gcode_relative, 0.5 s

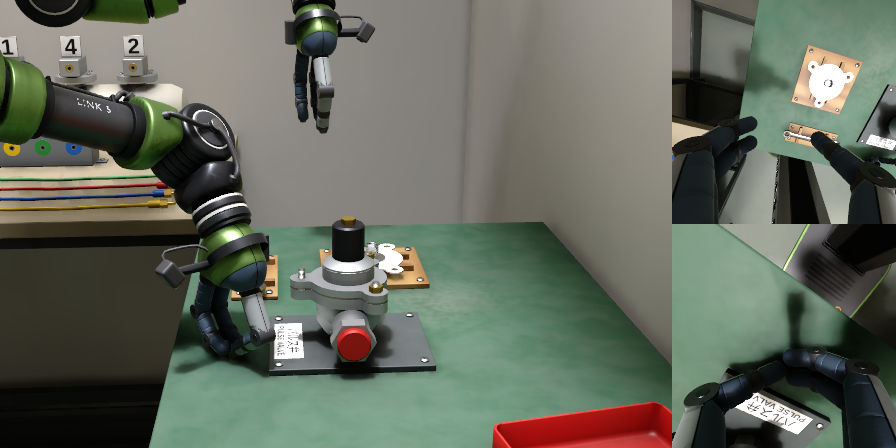R 311 -118 4, 0 0 -100, -61 79 0, 0, tips 0 -7 128, 12 8 131, -12 9 131. L 417 223 201, 0 0 -100, 17 -98 0, 58, tips 0 38 145, 12 -37 146, -12 -37 146. Base. Camera 366 -1021 457, 6 95 -32, 100 -6 0

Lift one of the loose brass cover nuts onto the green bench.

T1 G91 G1 X-0.3 Y0.3 Z-0.5 A0.0 B0.0 C0.0 S20.5
T1 M100 (thumb) 0.0 -13.3 1.2
T1 M100 (index) 0.0 10.9 0.6
T1 M100 (middle) 0.0 10.1 0.5
T2 G91 G1 X0.0 Y0.0 Z0.0 A0.0 B0.0 C0.0 S57.8
